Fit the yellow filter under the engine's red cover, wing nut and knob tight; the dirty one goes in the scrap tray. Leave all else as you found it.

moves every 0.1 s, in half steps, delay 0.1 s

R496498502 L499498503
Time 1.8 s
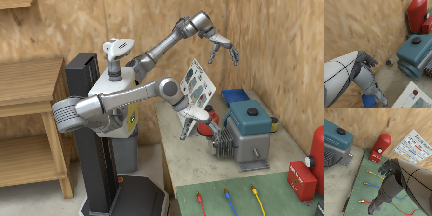C530 R522681513500600500599500484104t509490633i525612635m507613635r489613631e411646505 L563666650500600500401500516104t509510633i525388635m506387635r489387631e522647738

R496494502 L497496503
R497488503e503490501 L497490503e502492499
R497486503e502486499 L497486503e502488499
L499490503
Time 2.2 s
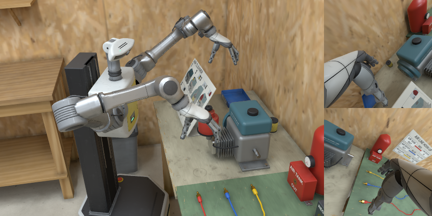C530 R522679513499600500599501484104t509490633i525612635m507613635r489613631e411646505 L563665650500600500401500516104t509510633i525388635m506387635r489387631e522646738

hold
hold
hold
hold
B500500499
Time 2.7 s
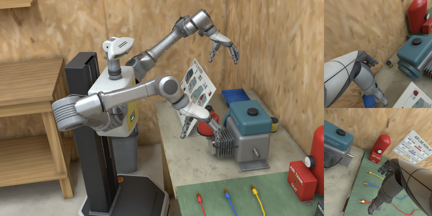C530 R522679513499600500599501484104t509490633i525612635m507613635r489613631e411645505 L563665650500600500401500516104t509510633i525388635m506387635r489387631e522645737

B498497491
B494491476
B489486461
B485481448
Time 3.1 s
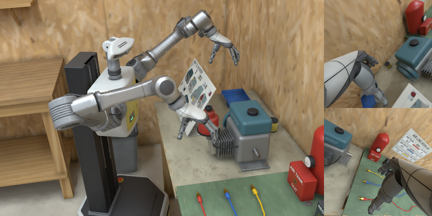C530 R517679509499600499598501481104t509490633i525612635m507613635r489613631e404644504 L563665645499600500402500519104t509510633i525388635m506387635r489387631e524645732

B482478438
B481477433
B482477433
B483478436
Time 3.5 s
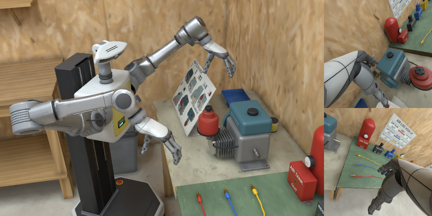C530 R481679485499600500593501464104t509490633i525612635m507613635r489613631e371645501 L550664610500600500407500536104t509510633i525388635m506387635r489387631e529645705

B485481445
B488485459
R500496506 B493491475
hold
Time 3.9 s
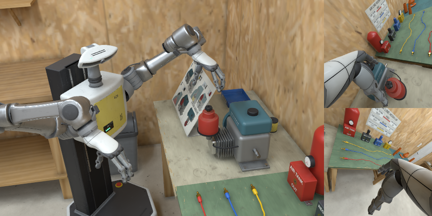C530 R446679470500600500586500449104t509490633i525612635m507613635r489613631e340645503 L535664582500600501414500551104t509510633i525388635m506387635r489387631e529645679

hold
hold
hold
hold
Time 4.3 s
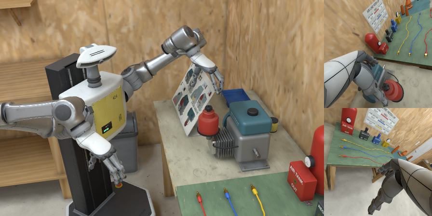C530 R444679469499600500585501447104t509490633i525612635m507613635r489613631e337644504 L534665580500600500415500552104t509510633i525388635m506387635r489387631e529645676

hold
hold
hold
hold
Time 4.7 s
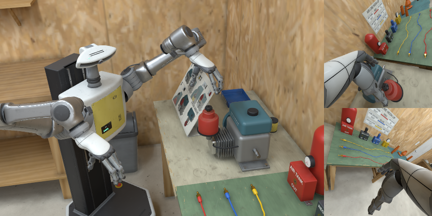C530 R443679469500600500585500447104t509490633i525612635m507613635r489613631e337645504 L533664580500600500415500553104t509510633i525388635m506387635r489387631e529645676

L497498503
L497498503
Lr500504501
Lr499525499
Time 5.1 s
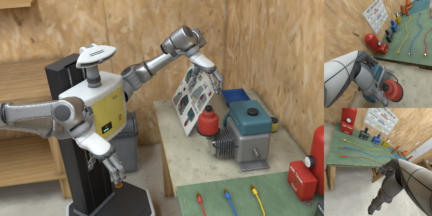C530 R443679469499600500585501447104t509490633i525612635m507613635r489613631e337645504 L533664580500600500415500552104t509510633i525388635m506387635r489387631e529645676

Li501500500r499561478
Lr500561450
Lr502534446
Lr501508466
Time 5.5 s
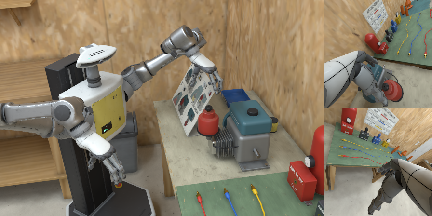C530 R443679469499600500585501447104t509490633i525612635m507613635r489613631e337645504 L533665580500600500415500552104t509510633i526388635m506387635r488449606e529645676

hold
Lr500500496
hold
Rr500496501
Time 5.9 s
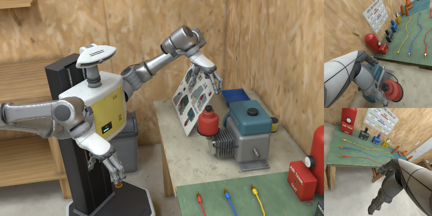C530 R443679469499600500585501447104t509490633i525612635m507613635r489613631e337645504 L533665580500600500415500552104t509510633i526388635m506387635r489457572e529645676

Rr499475498
Ri501500500r499439478
Rr501439450
Rr502466446
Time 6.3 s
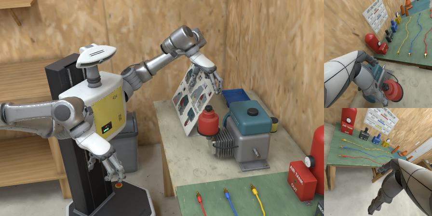C530 R443679469499600500585501447104t509490633i525612635m507613635r487562618e337645504 L533665580500600500415500552104t509510633i526388635m506387635r489456571e529645676

Rr502492466
Rr500500489
Rr500500497
L501498504
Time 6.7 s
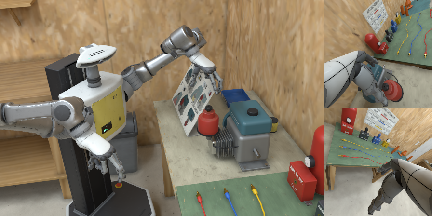C530 R443679469499600500585501447104t509490633i526612635m507613635r489543573e337645504 L533665580500600500415500552104t509510633i526388635m506387635r489456571e529645676

Rr500500499 L504498513503502500500
L510496530507508501500e496496521
L515492552511514503500e488490542
L519488577516520504500e483488559
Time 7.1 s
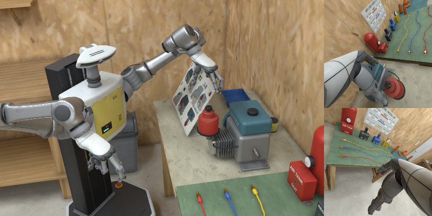C530 R443679469499600500585501447104t509490633i526612635m507613635r489543572e337645504 L535664584499600504417497556104t509510633i526388635m506387635r489456571e529645678

L525486596518528507500e477490573
L523482612518536510500e468490587
L519480622514540511500e460494596
L513478627507544513500e455502600
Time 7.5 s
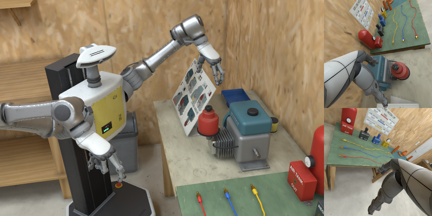C530 R443679469500600500585501447104t509490633i526612635m507613635r489543572e337645504 L540661606496598518433485572104t509510633i526388635m506387635r489456571e524642695

L506480629500548511500e451510601
L501482623493550510500e450516597
L496484613487550507500e450522589
L494488599483546503500e453528577
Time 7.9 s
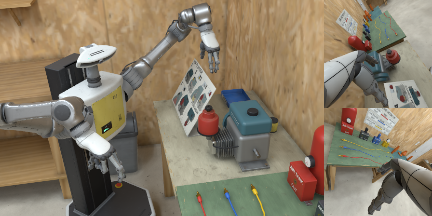C530 R443679469500600500585501447104t509490633i526612635m507613635r489543572e337645504 L541658632496598517464483592104t509510633i526388635m506387635r489456571e513644718

L491490582480538500500e457528565
L490492564482530498500e464526549
L491494545486522497500e474520534
L493496527490514499500
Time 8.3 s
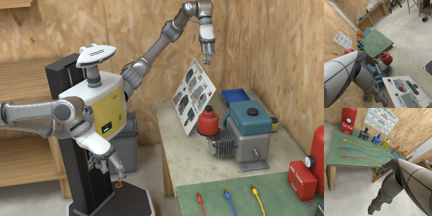C530 R443679469499600500585501447104t509490633i526612635m507613635r489543572e337645504 L540656648500600503490497600104t509510633i526388635m506387635r489456571e503650733

L497496511
hold
hold
hold
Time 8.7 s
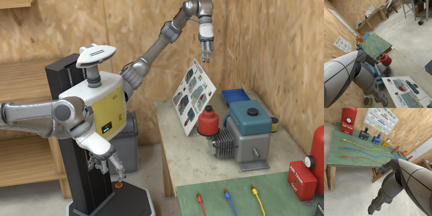C530 R443679469499600500585501447104t509490633i526612635m507613635r489543572e337645504 L540656650500600500495500600104t509510633i526388635m506387635r489456571e501652736

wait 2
L496498501
hold
L496498501
hold
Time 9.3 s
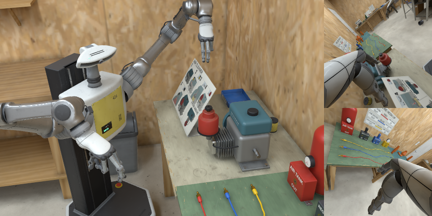C530 R443679469499600500585501447104t509490633i526612635m507613635r489543572e337645504 L540655650500600500494500600104t509510633i526388635m506387635r489456571e501652736

hold
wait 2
R497498497503502497500
R496498493506504494500e499518487
R497498489509506492500e499528479
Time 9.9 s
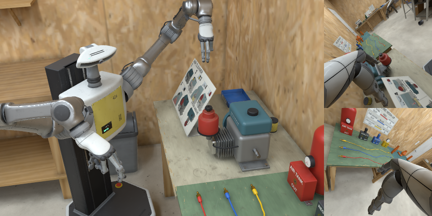C530 R443678469501600502584500446104t509490633i526612635m507613635r489543572e337645504 L540655650500600500494500600104t509510633i526388635m506387635r489456571e501652736

R500500486513510490500e500538472
R502502482517512489500e503546466
R509504480520512486500e509556460
R516506482523512486500
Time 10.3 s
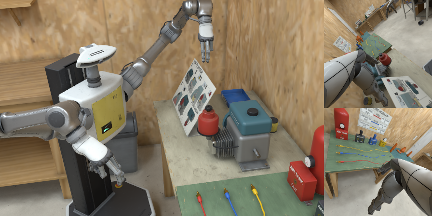C530 R444679465510599512580499440104t509490633i526612635m507613635r489543572e336653498 L539655650500600500494500600104t509510633i526388635m506387635r489456571e501652736

R527510485527510487500e530570448
R540512489530510487500e546578441
R557514498531508489500e565576441
R572512508533506493500e581568445
